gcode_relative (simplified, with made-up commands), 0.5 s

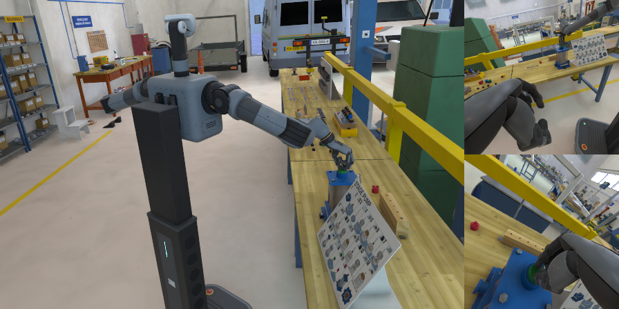R 481 -501 268, 2 -3 -100, 35 -94 4, 6, tips 16 36 122, 25 59 124, 6 59 124, -13 40 65. L 328 383 393, -33 -28 -90, -64 77 0, 10, tips 18 -28 108, 26 -65 109, 6 -44 74, -13 -40 67. Base. Camera -863 -1082 933, 68 63 -38, 66 -75 -7

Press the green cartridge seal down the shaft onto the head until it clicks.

T1 G91 G1 X0.1 Y-0.1 Z15.6 A0.0 B0.0 C0.0 S8.8
T1 M100 (thumb) -1.2 1.2 -1.5
T1 M100 (index) 0.1 2.4 0.7
T1 M100 (middle) 0.0 1.9 0.2
